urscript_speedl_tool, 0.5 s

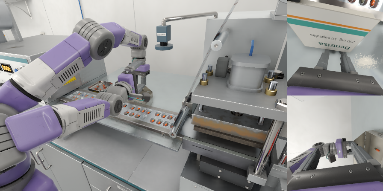R -36 260 643, 42 -3 91, 2 100 3, 93. L -49 378 761, -7 99 -11, -87 0 48, 36. Camera 405, -4 49 87, 100 7 0

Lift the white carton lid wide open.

speedl(in_tool([-0.001, -0.030, 0.001, 0.05, 0.01, 0.01]), a=5) # right
rq_move(0) # right
speedl(in_tool([0.000, 0.000, 0.000, 0.00, 0.00, 0.00]), a=5) # left
rq_move(158) # left
